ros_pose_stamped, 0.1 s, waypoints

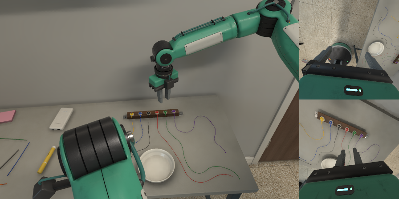R 489 -601 159, 0 0 -100, -85 -53 0, 26. L 616 -119 295, 0 0 -100, 0 -100 0, 110. Camera 540 36 722, 1 -75 -66, -100 4 -6
right_pose: {position: {x: 0.4894, y: -0.6012, z: 0.1590}, orientation: {x: -0.874, y: 0.486, z: 0.000, w: 0.002}}
right_gripper: {position: 0.0260}
left_pose: {position: {x: 0.6161, y: -0.1194, z: 0.2949}, orientation: {x: -1.000, y: -0.001, z: 0.001, w: 0.001}}
left_gripper: {position: 0.1100}

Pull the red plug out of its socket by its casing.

right_pose: {position: {x: 0.5091, y: -0.6119, z: 0.1290}, orientation: {x: -0.789, y: 0.614, z: -0.001, w: 0.004}}
left_pose: {position: {x: 0.6163, y: -0.1198, z: 0.2948}, orientation: {x: -1.000, y: -0.001, z: 0.001, w: 0.001}}
